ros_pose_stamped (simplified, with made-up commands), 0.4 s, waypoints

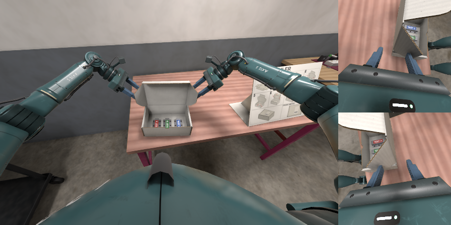R 575 -167 173, 3 68 -73, 100 1 4, 63. L 584 138 173, -1 -68 -73, -100 6 -4, 63. Base. Head -3 47. Camera 108 -4 522, 68 -4 -73, -5 -100 0
right_pose: {position: {x: 0.5751, y: -0.1668, z: 0.1735}, orientation: {x: -0.651, y: -0.666, z: -0.271, w: 0.243}}
right_gripper: {position: 0.0632}
left_pose: {position: {x: 0.5835, y: 0.1381, z: 0.1733}, orientation: {x: 0.632, y: -0.684, z: 0.264, w: 0.251}}
left_gripper: {position: 0.0626}
base: {forward: 0.0000, left: 0.0000, turn_left: 0.000}
head: {pan: -0.052, tilt: 0.822}

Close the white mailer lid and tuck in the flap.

right_pose: {position: {x: 0.5698, y: -0.1289, z: 0.1723}, orientation: {x: -0.600, y: -0.695, z: -0.277, w: 0.282}}
right_gripper: {position: 0.0602}
left_pose: {position: {x: 0.5755, y: 0.1000, z: 0.1715}, orientation: {x: 0.580, y: -0.712, z: 0.268, w: 0.291}}
left_gripper: {position: 0.0596}
base: {forward: 0.0000, left: -0.0001, turn_left: 0.000}
head: {pan: -0.050, tilt: 0.822}
